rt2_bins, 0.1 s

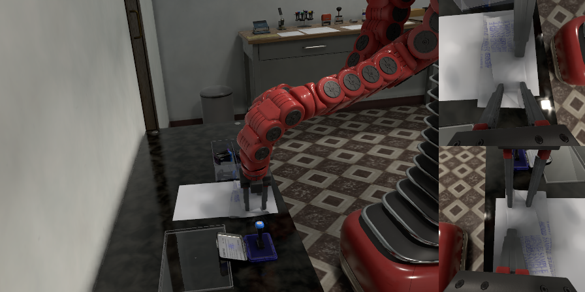R 582 56 496, 10 57 -82, 98 -18 0, 0. L 610 134 496, -1 -33 -94, -100 4 0, 36. Camera 726 1094 1075, -3 -93 -37, -99 7 -9

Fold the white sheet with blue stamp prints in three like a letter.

0 128 128 128 128 128 128 255 128 128 128 128 128 128 140
